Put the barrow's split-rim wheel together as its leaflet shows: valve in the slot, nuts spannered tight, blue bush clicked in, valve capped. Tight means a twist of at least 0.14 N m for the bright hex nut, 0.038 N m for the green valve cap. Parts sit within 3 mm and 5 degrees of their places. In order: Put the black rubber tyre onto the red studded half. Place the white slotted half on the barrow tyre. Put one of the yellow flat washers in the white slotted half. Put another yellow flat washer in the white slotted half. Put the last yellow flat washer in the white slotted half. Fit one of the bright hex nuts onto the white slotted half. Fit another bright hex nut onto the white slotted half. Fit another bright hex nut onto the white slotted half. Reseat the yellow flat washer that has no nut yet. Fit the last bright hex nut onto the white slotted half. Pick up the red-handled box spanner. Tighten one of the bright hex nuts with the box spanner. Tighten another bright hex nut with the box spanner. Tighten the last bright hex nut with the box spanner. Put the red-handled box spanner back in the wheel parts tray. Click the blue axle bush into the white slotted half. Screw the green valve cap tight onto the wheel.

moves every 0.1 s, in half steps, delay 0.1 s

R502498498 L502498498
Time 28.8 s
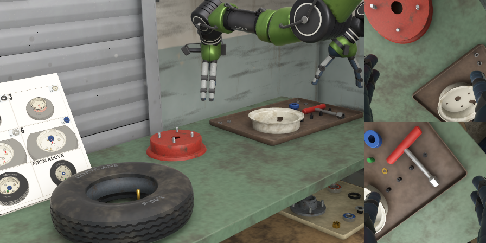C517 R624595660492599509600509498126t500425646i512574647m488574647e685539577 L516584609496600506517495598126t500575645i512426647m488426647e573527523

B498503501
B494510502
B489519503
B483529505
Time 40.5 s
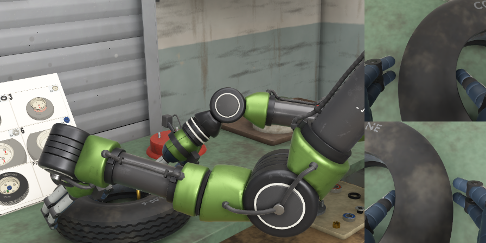C517 R484612513460579546575500566074t500455645i512546647m488546647e606571484 L441612476460579546575500566084t500551646i512450647m488450647e533577414

Ri500495500m500499500 Lt500496500i500505500m500505500
Ri500495500 Lt500496500i500505500m500505500
Rt500508500m500495500 Lt500496500i500505500m500505500
Rt500523497i500485499m500483499 Lt500496500i500505500m500505500
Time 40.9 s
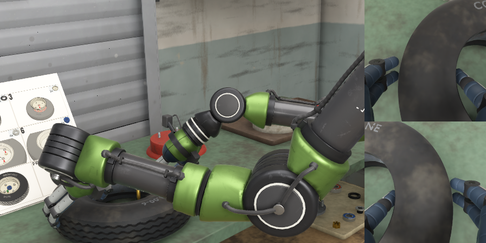C517 R484612513460579546575500566072t500455645i512543647m488545647e606571484 L441612476460579546575500566075t500547646i512455647m488455647e533577414

Rt500536491i500475496m500473496 Lt500496500i500505500m500505500
Rt500539488i500471494m500469494 Lt500500499i500500499m500500499
Rt500539488i500469493m500468493 Lt500486498i500510499m500510499
Rm500467493 Lt500471494i500521497m500521497
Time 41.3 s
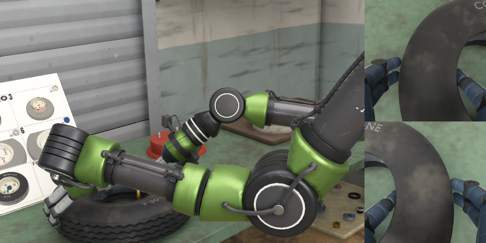C517 R484612513460579547575500566067t500458645i512542647m488544647e606571484 L441612476460579546575500566072t500546646i512458646m488457647e533577414

Lt500461489i500529494m500530494
Lt500463490
R504490501 L504488497t500461489i500531493m500532493
R506476499 L505474495
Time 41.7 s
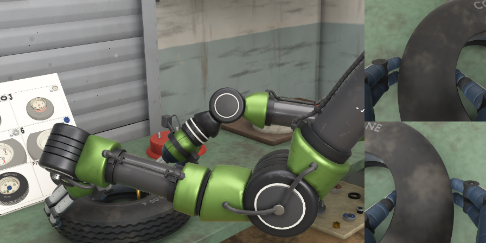C517 R484612513460579547575499566067t500458645i512542646m488544646e606571484 L441612476459579546575501566067t500543645i512459646m488458646e533577414

R510454498 L509452494
R514426497 L513424495
R529408510 L528406508
R548400535 L548400533
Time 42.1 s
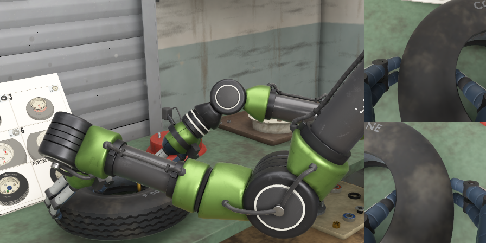C517 R485606513460579546575499566067t500458645i512542646m488544647e606571484 L442606476459579546575501566067t500543645i512460646m488458646e534578414

R569414565 L570410561
R583440595500498502500 L586438588502500500500
R593468611 L593464605
R595484621 L597482615502500500500
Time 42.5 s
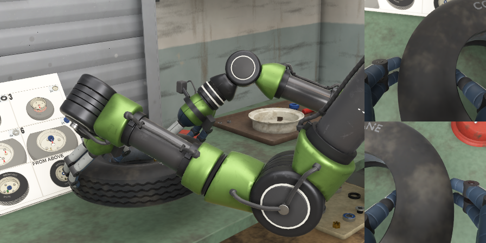C517 R495594523460579546575500566067t500458645i512541646m488544646e610574487 L452594485459579545575501566067t500543645i512460646m488458646e537579417

R597490621 L598488616
R599492620500498502500 L600490616502500500500
R600492618 L601490614
R600492618 L603490613504500499500
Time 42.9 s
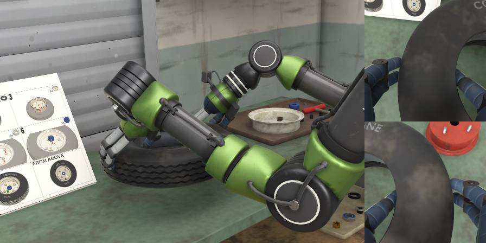C517 R509594542459579546574500567067t500458645i512541646m488544646e619578493 L467593504459579545574501567067t500543645i512460646m488458646e544581423

R602492618 L605490613
R604492617 L605492611502500500500
R604494615500498500500 L604492609502500500500
R601492612 L604492607
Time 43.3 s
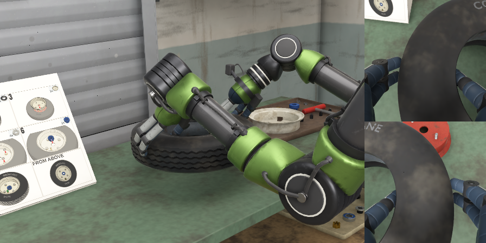C517 R525593560459579546574500567067t500458645i512541646m488544646e627580499 L483593522458579544574501567067t500543645i512460646m488458646e551582429

R590494600 L593492595504500499500
R574492583 L578492578
R553492556 L554492552
R531492530 L530492528
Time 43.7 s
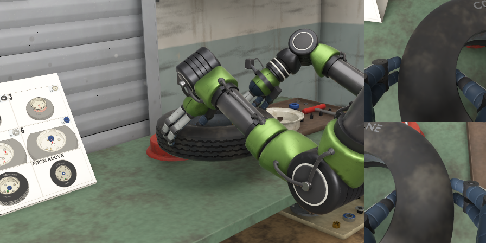C517 R538593576458579545573500568067t500458645i512541646m488544646e632581505 L497593537458579544573501568067t500543645i512460646m488458646e556581435

hold
hold
hold
R502494500 B501500500
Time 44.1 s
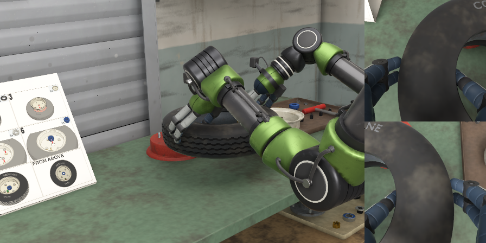C517 R541593578459579545573499568067t500458645i512541646m488544646e633580507 L499593540458579544573501568067t500543645i512460646m488458646e557581437

B506499500
B514499500
B525499500
B535499501
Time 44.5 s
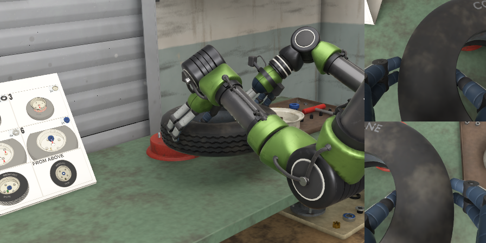C517 R539593581458579545573499568067t500458645i512541646m488544646e631580509 L497593542458579545573501568067t500543645i512460646m488458646e555581439

B543499501
B547499501
B550498500
B550498501
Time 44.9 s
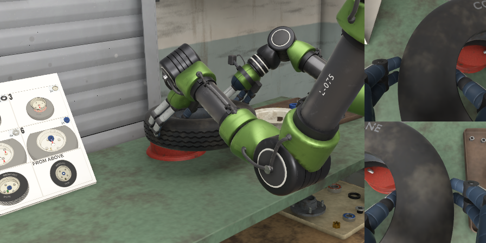C517 R526594596459579545573499568067t500458645i512541646m488544647e620580522 L484594557458579544573501568067t500543645i512460646m488458646e544581452

B548498501
B543498501
B537499500
B528499500
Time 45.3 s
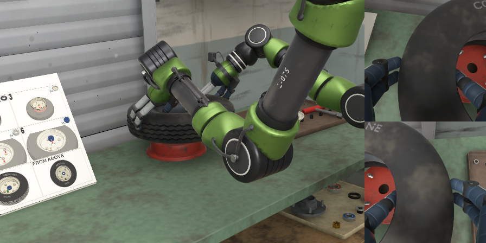C517 R513594610458579545573499569067t500458645i512541646m488544646e608580537 L472594571458579544573501569067t500543645i512460646m488458646e532581467

B518500500
B508500500
hold
hold
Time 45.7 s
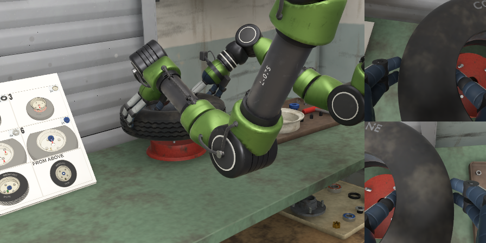C517 R509593615458579545573499569067t500458645i512541646m488544647e602581544 L468594576458579544573501569067t500543645i512460646m488458646e526581473

hold
hold
hold
hold
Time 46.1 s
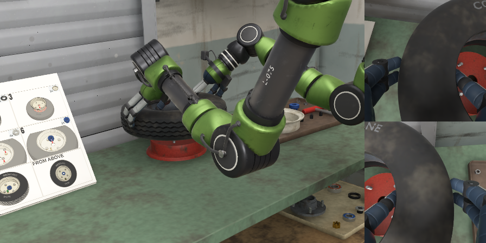C517 R509593615458579545573499569067t500458645i512541646m488544646e602580544 L468593576458579544573501569067t500543645i512460646m488458646e526581473

hold
hold
L503490495
hold
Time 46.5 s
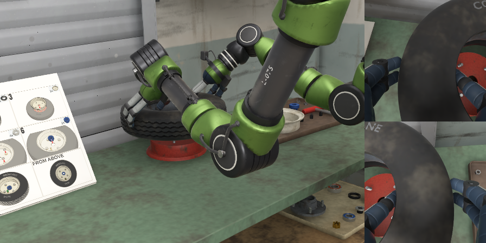C517 R509593615458579545573499569067t500458645i512541646m488544646e602580544 L468593576458579544573501569067t500543645i512460646m488458646e526581473

hold
R504518501500502500500 L503514504500502500500
R509534502500504500500 L504532507500504500500
R510546500 L504544507
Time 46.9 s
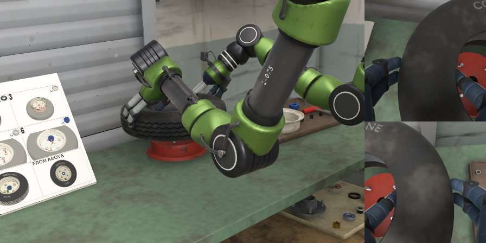C517 R509595615459579545573499568067t500458645i512541646m488544647e602580544 L468595576457579544573501569067t500543645i512460646m488458646e526581473

R506544499 L503542504
R504540497 L502536500
R502536498 L502532498
R504532497 L502532498502502500500
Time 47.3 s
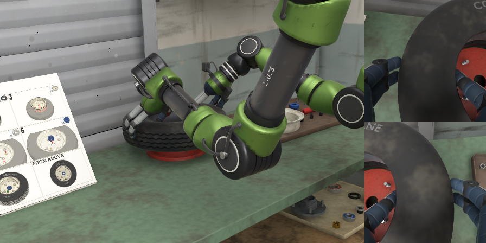C517 R510602616459579546574499567067t500459645i512542646m488544647e604582542 L468602577458579544574501568067t500543645i512460646m488458646e527582473

R504534497 L502534498
R504532497 L502532498
R504530497 L501530496
R502520498 L501520496
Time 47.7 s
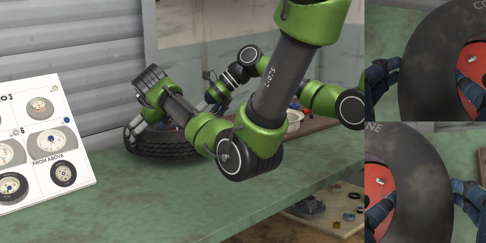C517 R510609616459579546574499567067t500459645i512542646m488544646e605583541 L468609577458579545574501567067t500543645i512460646m488458646e528582471

R502512498 L501512496
hold
hold
hold
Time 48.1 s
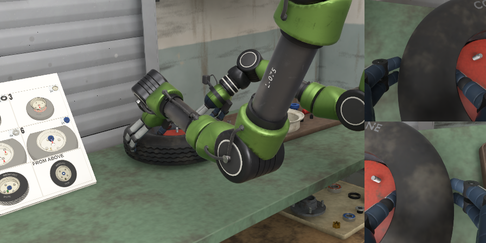C517 R510611616459579546574499567067t500458645i512542646m488544646e605583540 L468611577458579545574501567067t500543645i512460646m488458646e528583471

R502500498t500520497i500484498m500483498 L502498498t500480497i500516498m500517498
Rt500501500i500499500m500500501 Lt500499500i500501500m500500501
Rt500498500i500501500m500501500 Lt500501500i500499500m500499500
Rt500498500i500503500m500503500 Lt500502500i500497500m500497500
Rt500497500i500503500m500503500 Lt500503500i500497500m500497500
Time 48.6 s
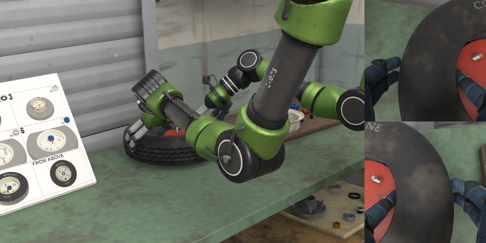C517 R510611616459579546574499567072t500456645i512544646m488546647e605583540 L468611577458579545574501567072t500546645i512458646m488456647e528583471

Rt500492500i500508500m500508500 Lt500507500i500491500m500492500
Rt500487500i500512500m500509500 Lt500516500i500484500m500485500
Rt500491500i500508500m500505500 Lt500521501i500477500m500478500
Lt500522501i500479501m500481501
Lm500485500
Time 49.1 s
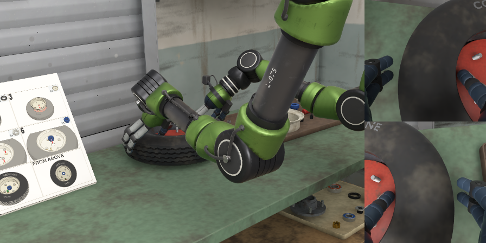C517 R510612615459579546574499567092t500445645i512554647m488554647e605583540 L468611577459579545574501567100t500559645i512443647m488442647e528583471

Lt500508499i500491499m500491499
Li500496499
Lt500501500
hold
Li500499500
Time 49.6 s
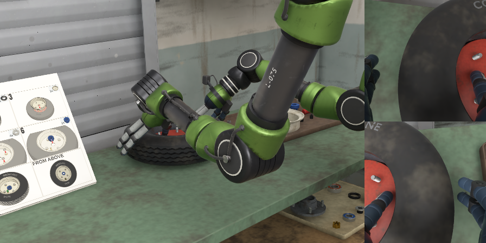C517 R510612615459579546574499567092t500445645i512554647m488554647e605583540 L468611577459579545574501567126t500575645i512427646m488426647e528583471

hold
R502490500 L502492500
R502474500 L502480500
R501452496 L502460498
R500426488 L499440494502496500500
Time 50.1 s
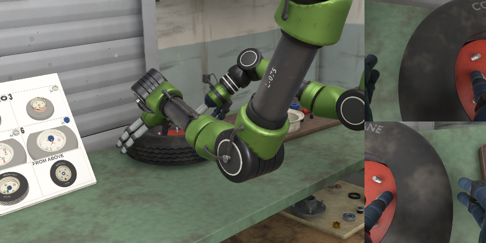C517 R510610616459579546574499567092t500445645i512554647m488554647e605583541 L468610577459579545574501567126t500575646i512426646m488426646e528583471

R496418462 L493424475504492497500
R490420424 L482412444505484495500
R490438404 L471416408509476492500
R489454406500500502500 L460432378510472490500
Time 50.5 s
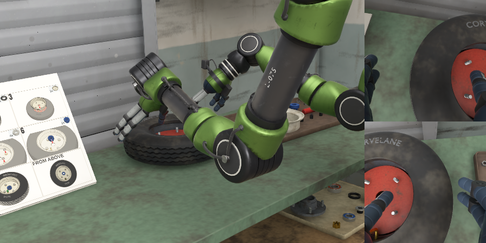C517 R509598609459579546574499567092t500445645i512554647m488554647e604583540 L467598573458579545571498571126t500575646i512426646m488426646e527583471

R492470430 L454454358510470490500
R496484460 L451474351510470490500
L450486349510468490500
L450492347510468490500
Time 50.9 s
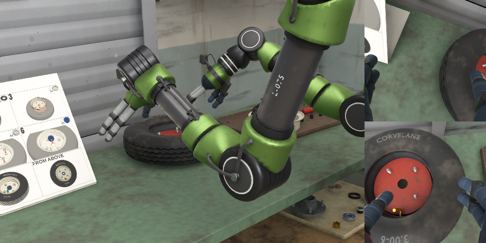C517 R508593598458579546574500567092t500445645i512554647m488554647e605585535 L459591551455579542558490581126t500575646i512426646m488426646e529587460

L453490353511470492500
L455488360511472492500
L463488383509476494500
L471488408507480494500
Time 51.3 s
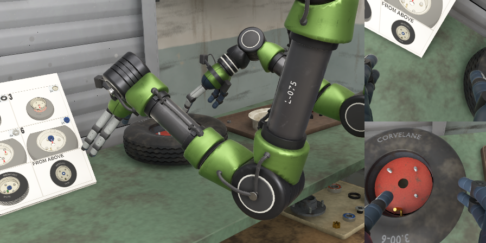C517 R508593598458579546574500567092t500445645i512554647m488554647e605585534 L451589528453579540544482588126t500575646i512426646m488426646e533590449

L481490439
hold
hold
L501498496
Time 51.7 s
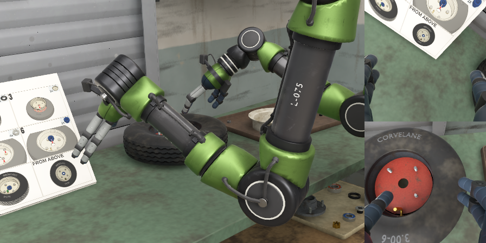C517 R508593598458579546574500567092t500445645i512554647m488554647e605585534 L448588518452578539537479590126t500575646i512426646m488426646e535591446

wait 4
R502498498
hold
hold
R526502515495502497500t500501501i500499500m500499500
R554504534490502492500
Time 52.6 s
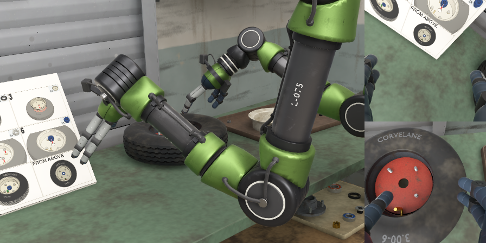C517 R508593598458579546574500567092t500445645i512554647m488554647e605585534 L448588518451579538537479590126t500575646i512426646m488426646e535591445

R592508560485502487500
R619510579480502484500t500501500
R638514592478504482500
R645514596477504480500
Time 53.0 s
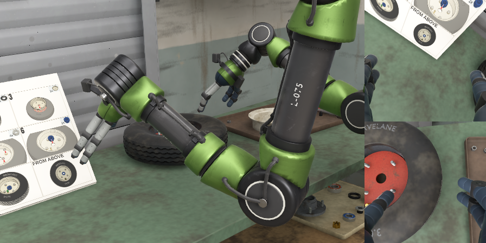C517 R522595607465585539575500566091t500446646i512554647m488553647e607584538 L448588518451579538537479590126t500575646i512426646m488426646e535591445

R647514598477504480500
R647514598475504479500
R648514600475506479500
R645514598477506478500
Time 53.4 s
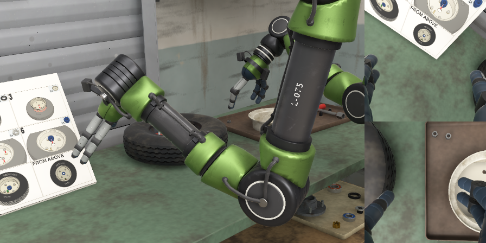C517 R545598623475592529576501565090t500446646i512554647m488553647e611582548 L448588518451579538537479590126t500575646i512426646m488426646e535591445

R633512589479504480500
R616510576482504483500
R578506549487502488500
R544502526
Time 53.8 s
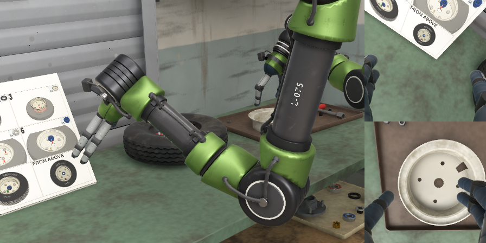C517 R566600637485597518578501563090t500446646i512554647m488553647e615576560 L448588518451579538537479590126t500575646i512426646m488426646e535591445

hold
hold
hold
R500498498
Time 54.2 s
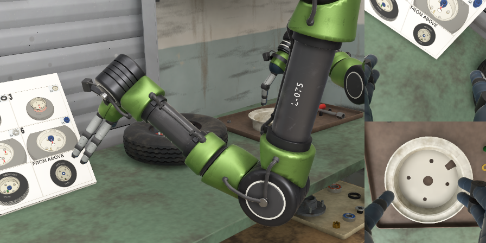C517 R569600639487598516578500563090t500446646i512554647m488553647e617574564 L448588518451579538537479590126t500575646i512426646m488426646e535591445

hold
hold
R498498498
hold
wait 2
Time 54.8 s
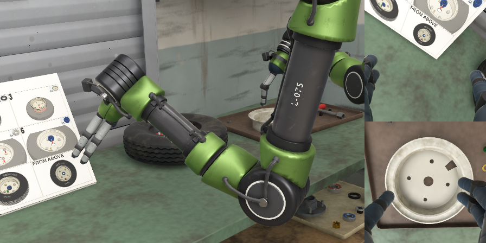C517 R569600639487598516578500563090t500446646i512554647m488553647e616574564 L448588518451579538537479590126t500575646i512426646m488426646e535591445

hold
R504532497
R504566499500502500500
R504590499
R504590499
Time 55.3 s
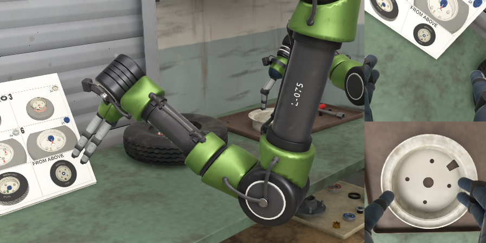C517 R569606639487598516578500562090t500446646i512554647m488553647e617575563 L448588518451579538537479590126t500575646i512426646m488426646e535591445

R502574500
R502556498
R502532498
hold
